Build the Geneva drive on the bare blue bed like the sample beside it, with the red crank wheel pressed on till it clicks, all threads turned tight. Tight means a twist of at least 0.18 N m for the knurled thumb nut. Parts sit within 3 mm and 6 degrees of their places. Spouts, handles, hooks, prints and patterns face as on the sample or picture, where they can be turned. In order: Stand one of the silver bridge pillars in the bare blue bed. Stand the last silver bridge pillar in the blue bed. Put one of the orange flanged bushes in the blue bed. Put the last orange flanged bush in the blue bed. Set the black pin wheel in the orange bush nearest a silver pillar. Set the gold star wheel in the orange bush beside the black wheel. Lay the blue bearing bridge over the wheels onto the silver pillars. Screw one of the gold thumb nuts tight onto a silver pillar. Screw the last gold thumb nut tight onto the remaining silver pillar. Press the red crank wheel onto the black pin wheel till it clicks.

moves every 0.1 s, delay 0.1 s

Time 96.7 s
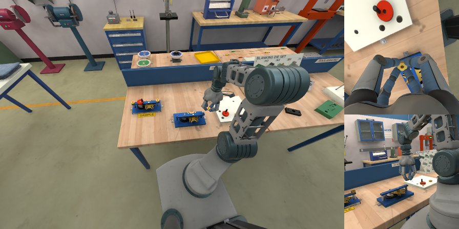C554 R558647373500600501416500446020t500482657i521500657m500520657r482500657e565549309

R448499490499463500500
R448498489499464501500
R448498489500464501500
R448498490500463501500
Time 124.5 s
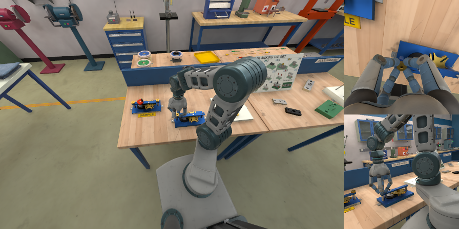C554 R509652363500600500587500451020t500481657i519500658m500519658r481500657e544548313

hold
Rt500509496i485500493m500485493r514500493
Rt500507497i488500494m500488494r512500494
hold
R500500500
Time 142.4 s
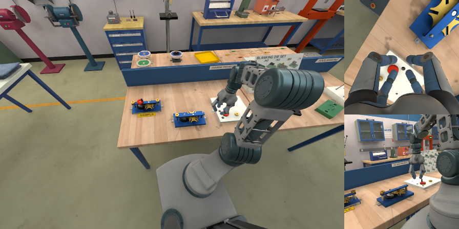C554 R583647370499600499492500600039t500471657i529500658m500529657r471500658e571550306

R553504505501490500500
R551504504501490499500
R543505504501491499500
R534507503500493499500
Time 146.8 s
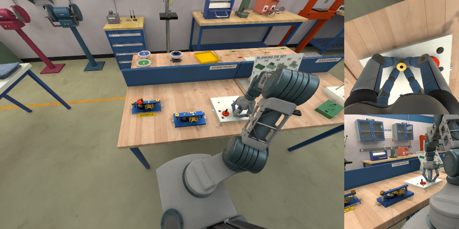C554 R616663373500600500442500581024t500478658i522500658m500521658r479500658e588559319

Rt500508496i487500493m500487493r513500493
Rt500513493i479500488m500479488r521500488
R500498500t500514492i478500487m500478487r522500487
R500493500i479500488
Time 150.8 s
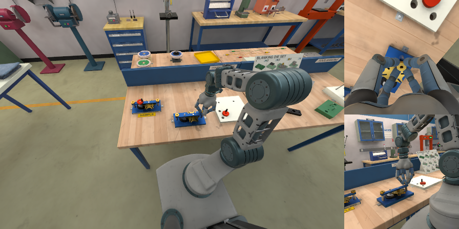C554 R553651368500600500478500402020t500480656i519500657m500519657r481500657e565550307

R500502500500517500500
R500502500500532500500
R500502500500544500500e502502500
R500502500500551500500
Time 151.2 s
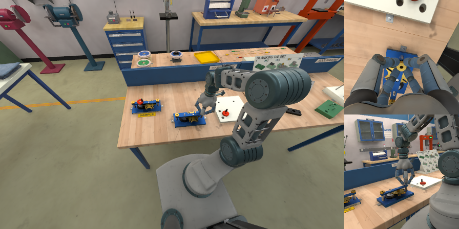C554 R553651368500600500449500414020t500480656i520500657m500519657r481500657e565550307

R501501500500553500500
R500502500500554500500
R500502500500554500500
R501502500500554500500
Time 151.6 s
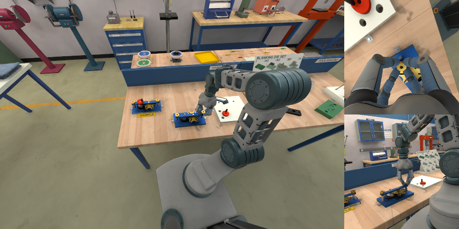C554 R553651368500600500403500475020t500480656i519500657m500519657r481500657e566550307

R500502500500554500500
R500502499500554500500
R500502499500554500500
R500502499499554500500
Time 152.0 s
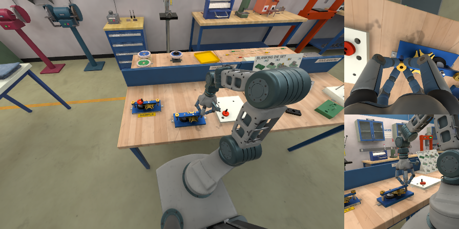C554 R553651368500600501414500551020t500480656i519500657m500519657r481500657e565550307

R500502499499554500500
R500502499500553500500
R500502499500553500500e501501500
R500502499500554500500
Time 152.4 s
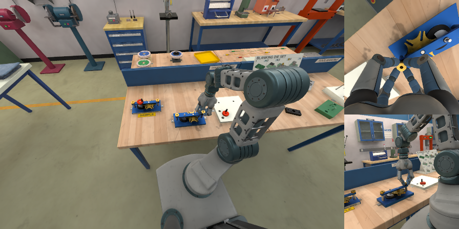C554 R553651368500600500476500597020t500480656i519500657m500519657r481500657e564549307

R500501499500554500500
R500502499500554500500
R500502499500554501500t500511495m500478488r522500488
R500502499500553501500
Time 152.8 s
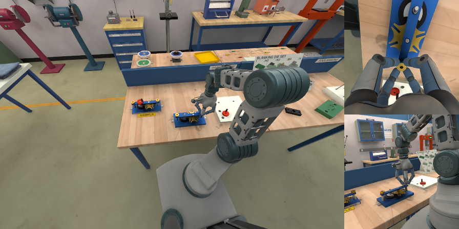C554 R553651368501600501552499585020t500480656i519500657m500519657r481500657e564549307

R499502500499553500500
R499502500499554500500
R499502500500554500500
R499502500501554500500e500500499
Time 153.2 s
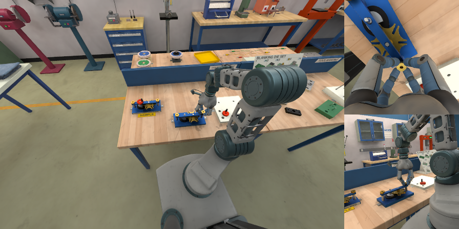C554 R553651368500600500597500523020t500480656i519500657m500519657r481500657e562549308

R499501500500554500500
R500501500500553500500
R499502500500553500500
R500502500500552500500
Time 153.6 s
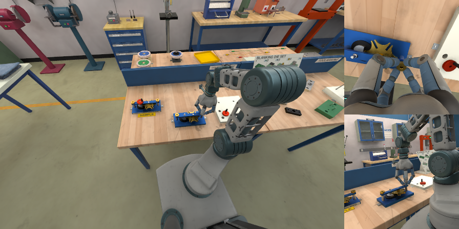C554 R553651368500600500585500447020t500480656i519500657m500519657r481500657e561549308

R500502500500544500500
R500501500500533500500
R500501500500518500500
hold
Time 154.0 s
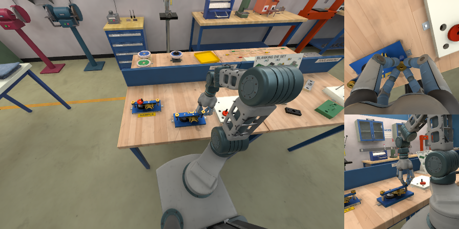C554 R553651368500600500542500409020t500480656i519500657m500519657r481500657e559548307

hold
R500500500
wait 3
R500501500500497500500t500510496i482500491m500481490r519500490
R500502500500491500500t500504498i492500496m500492496r508500496
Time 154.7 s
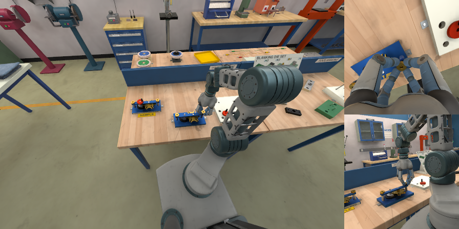C554 R553651368500600500541500409020t500480656i519500657m500519657r481500657e559548307

R500502500500482500500t500499500i501500500m500501500r499500500
R500501500500472500500t500497500i503500500m500503500r497500500
R500501500500459500500t500496500i504500500m500504500r496500500
R500501500500450500500
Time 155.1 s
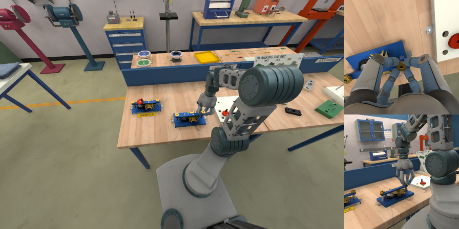C554 R553651368500600500562500422024t500478657i522500657m500521657r479500657e560548307

R500501500500446500500
R500500500500446500500t500499500i502500500m500503500r497500500
R500499501500446500500t500498500i502500500m500503500
R500499501500446500500i502500500r497500500
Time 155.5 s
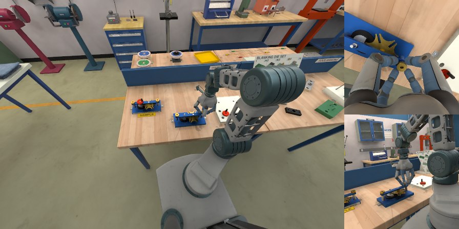C554 R553652368500600500599500487030t500475657i524500657m500524657r476500657e561548307

R500500500500446500500t500499501
R500500500500446500500t500499501
R500500500499446500500m500501501
R500500500499446500500
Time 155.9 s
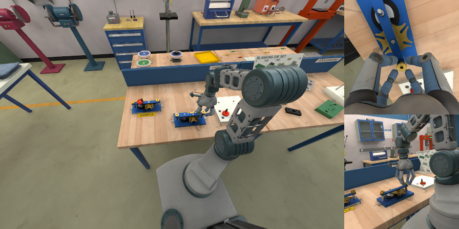C554 R553652368501600500578499562034t500473657i526500657m500526657r473500657e562549307

R500500500500446500500m500501500e506502500
R500499499500446500500
R500499499500446500500
R499500501499445500500
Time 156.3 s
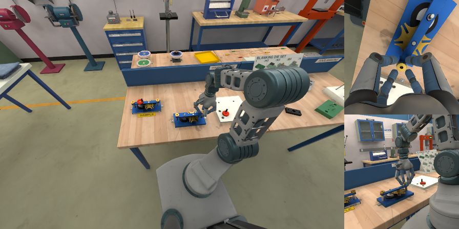C554 R553651368501600500509500600035t500473658i526500657m500527657r473500657e564549308

R500500500499445500500
R500500500500446500500
R500500500500446500500
R500500500500446500500
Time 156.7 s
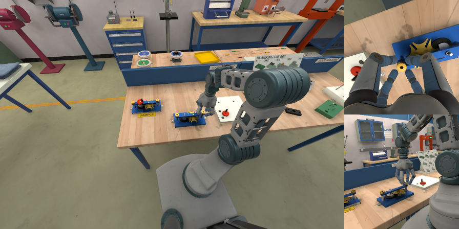C554 R553651368500600500434500575035t500473658i526500657m500527657r473500657e564550307

R500500500500446500500
R500499500500446500500
R500499500500446500500
R500500500500446500500
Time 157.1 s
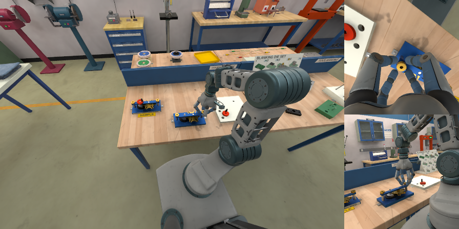C554 R553651368500600500400500505035t500473658i526500657m500527657r473500657e565550307

R500500500500446500500
R500500500500446500500
R500499500500446500500
R500499500500448500500
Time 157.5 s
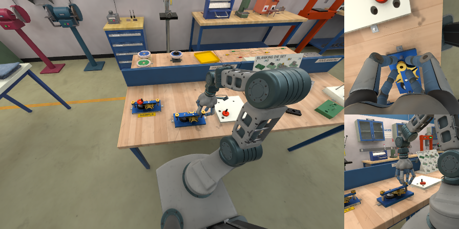C554 R553651368500600500427500431035t500473658i526500657m500527657r473500657e565550307

R500500500500456500500
R500500500500467500500
R500500500500482500500
R500500500500494500500
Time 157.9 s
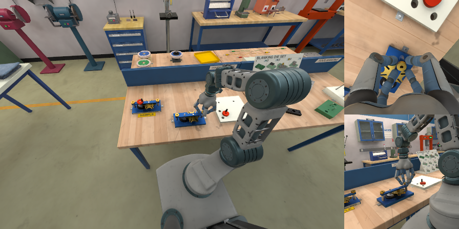C554 R553651368500600500484500401035t500473658i526500657m500527657r473500657e565550307

hold
hold
R500500500500502500500t500505500i496500500m500496500r504500500
R500500500500505500500
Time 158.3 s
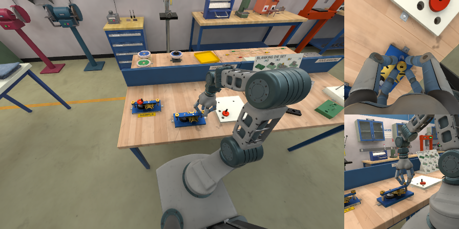C554 R553651368500600500489500401035t500473658i526500657m500527657r473500657e565550307

R500500500500512500500t500505500m500496501
R500500500500522500500t500505500i496500500m500496500r504500500e502502499
R500500500500536500500t500505500i496500501m500495500r504500501
R500500499500548500500t500501500m500494500
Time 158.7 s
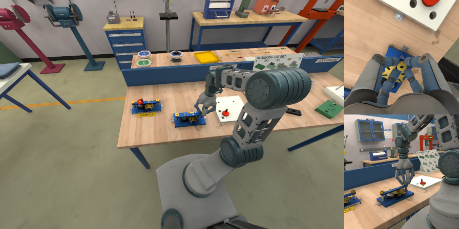C554 R553651368500600500471500404025t500479658i522500657m500523658r477500657e566550307

R499500499500554500500i502500500m500499500r504500500
R500500500500555500500t500505498i495500498m500495498r504500498
R500501500500555500500t500510496i488500495m500490495r510500495
R500501500500555500500t500514494i482500492m500483492r515500492
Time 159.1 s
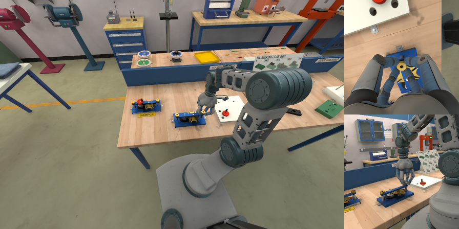C554 R553651368500600500413500450023t500479658i522500658m500521658r480500658e565550307

R500500500500555500500i484500492m500483491r515500492
R499500500500555500500
R499500500500555500500e501501501
R499500500500555500500
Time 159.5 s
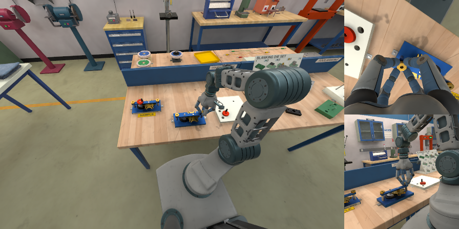C554 R553651368500600500404500529020t500481658i520500657m500520657r481500657e564549307

R500500500500555500500
R500500500500556500500
R500500500500556500500
R500500500500555500500
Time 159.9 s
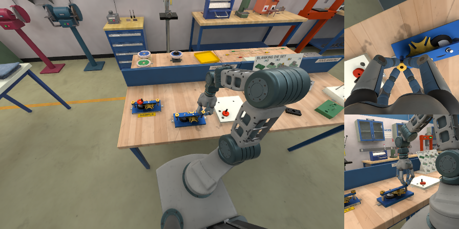C554 R553651368501600500456500590020t500481658i520500657m500520657r481500657e564549307

R499500500500555500500
R500500500501555500500
R500500500501555500500
R500500500500555500500e500500500
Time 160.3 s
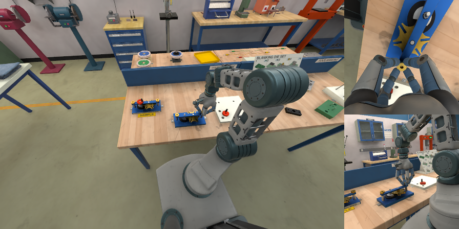C554 R553651368500600500536500593020t500481658i520500657m500520657r481500657e563549307

R500500501500555500500
R500500500500555500500
R500500500500556500500
R500500500500556500500
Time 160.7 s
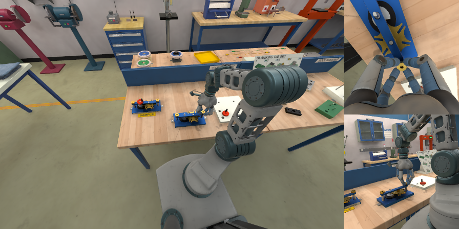C554 R553651368500600500593500538020t500481658i520500657m500520657r481500657e562549308

R500500500500555500500
R500500500500555500500
R500500500500555499500e498500499
R500500500500553499500
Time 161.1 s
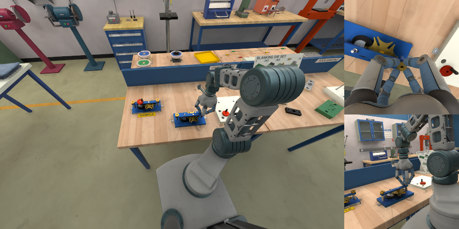C554 R553651368500600500591500458020t500481658i520500657m500520657r481500657e560548308

R500500500501545500500
R500500500500534500500
R500500500500519500500
hold
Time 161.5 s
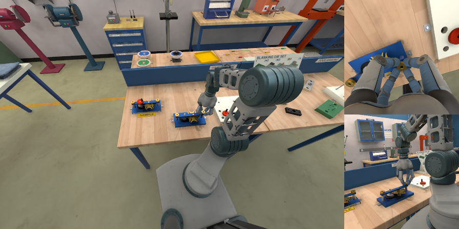C554 R553651368500600500545500411020t500481658i520500657m500520657r481500657e559548307

hold
hold
R500499500500496500500t500506497i492500496m500491496r508499496
R500499500500491500500t500499500i500500501m500499500r499500500
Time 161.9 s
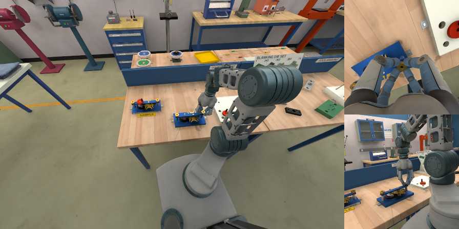C554 R553651368500600500540500408020t500481658i520500657m500520657r481500657e559548307

R500500500500481500500t500498500i502500500m500502500r498500500
R500500500500471500500t500496500i504500500m500504500r496500500
R500500500500460500500t500493499i507500499m500507499r493500499
R500500500500451500500m500507499r493500500
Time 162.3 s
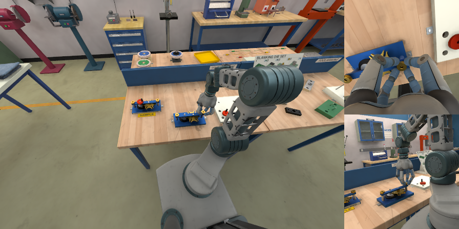C554 R553651368500600500563500422025t500478658i522500658m500522658r478500657e559548307

R500500499500447500500t500496500i503500500m500503500r497500501
R500500500500446500500
R500500500500445500500
R500500500500445500500e507501501
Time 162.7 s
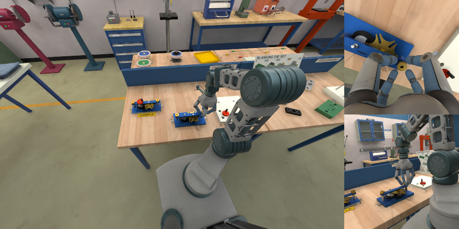C554 R553651368500600500599500487036t500472657i527500657m500528657r473500658e561548307

R500500500500446500500t500501500
R501500500500446500500
R500500500499446500500
R500500500499446500500
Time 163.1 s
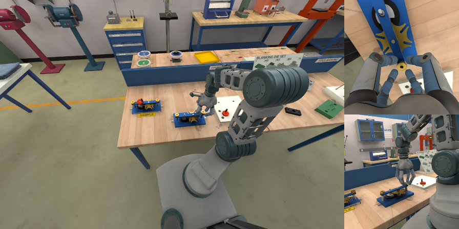C554 R553651368500600500578500563035t500473658i527500657m500527658r473500658e563549307

R500500500500446500500
R500500500500446500500
R500500500500446500500
R500500500500446500500
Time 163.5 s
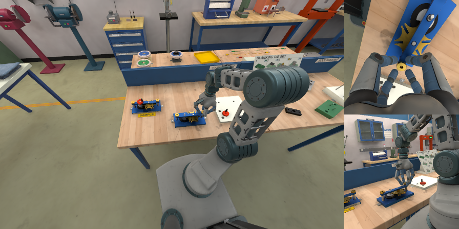C554 R553651368500600500509500600035t500473658i527500657m500527658r473500658e564549307

R499500500500445500500
R500500500500446500500
R500500500500446500500
R500500500500446500500
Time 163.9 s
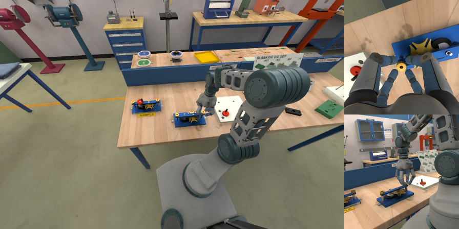C554 R553651368500600500434500575035t500473658i527500657m500527658r473500658e564549307

R500500500500446500500
R500500500500446500500
R500500500500445500500
R500500500500445500500
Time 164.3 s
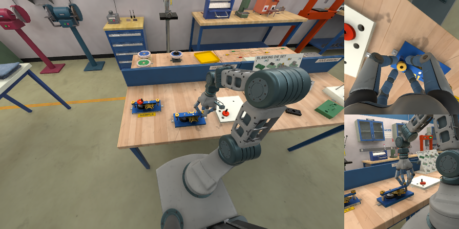C554 R553651368500600500400500505035t500473658i527500657m500527658r473500658e565550307

R500499500500446500500
R500499500500446500500
R500500500500446500500
R500500500500448500500e503503498
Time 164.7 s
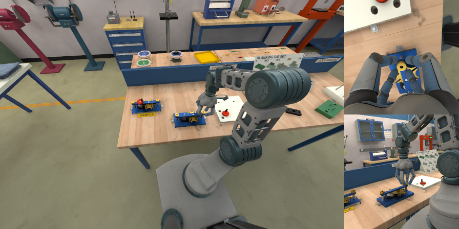C554 R553651368500600499428500431035t500473658i527500657m500527658r473500658e565550307

R500500500500456500500
R500500499501467500500
R499500500501482500500
R500500500500494500500
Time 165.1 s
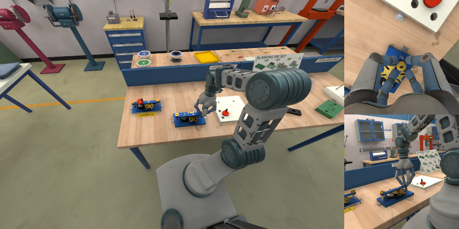C554 R553651368500600500485500401035t500473658i527500657m500527658r473500658e566550307

hold
hold
R500500500500502500500t500505500i495500500m500495500r506500500
R500500500500505500500
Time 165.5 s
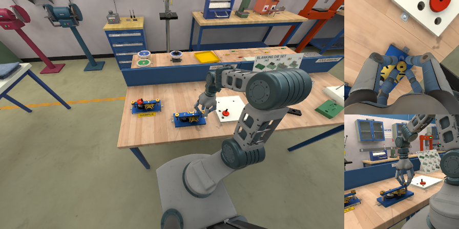C554 R553651368500600500490500400035t500473658i527500657m500527658r473500658e566550307

R500500500500512500500t500505500i495500500m500495500r506500500
R500500500500522500500t500505500i495500500m500495500r506500500
R500500500500536500500t500505500i495500500m500495500r502500499
R500500500500548500500t500500499i499500500m500497500r501500499
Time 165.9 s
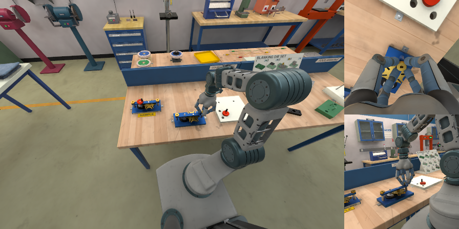C554 R553651368500600500472500404024t500479658i522500658m500522658r479500658e566550307

R500500500500554500500t500505497i493500497m500493497r509500496
R500501500500555500500t500509495i487500493m500487493r516500493
R500501500500555500500t500512495i483500491m500483491r520500491
R500500500500555500500r518500491
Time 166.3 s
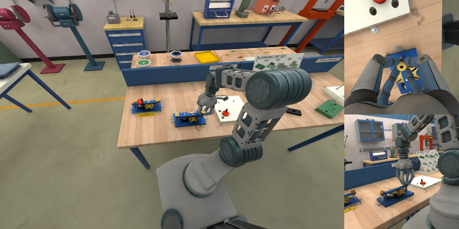C554 R553651368500600500414500449022t500480657i520500658m500520658r480500658e565550307

R500500500500556500500t500511495e501500501
R500500500500556500500
R500499500500555500500
R500500500499555500500
